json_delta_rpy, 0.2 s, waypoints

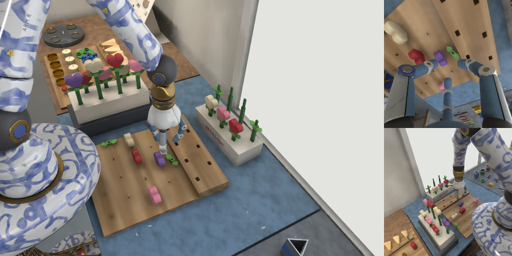R 417 -22 113, 1 0 -100, 41 -91 0, 44, tips 0 -30 147, 26 15 147, -26 15 147. Base. Camera 129 -568 792, 40 58 -71, 84 -54 4

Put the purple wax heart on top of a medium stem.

{"arm": {"position": {"x": -22.4, "y": 9.0, "z": -27.2}, "rotation": {"roll": 0.1, "pitch": 0.6, "yaw": -0.5}, "thumb": {"thumb_x": 0.0, "thumb_y": -0.1, "thumb_z": 0.0}, "index": {"index_x": 0.0, "index_y": 0.6, "index_z": -0.1}, "middle": {"middle_x": -0.2, "middle_y": 0.7, "middle_z": 0.0}}}
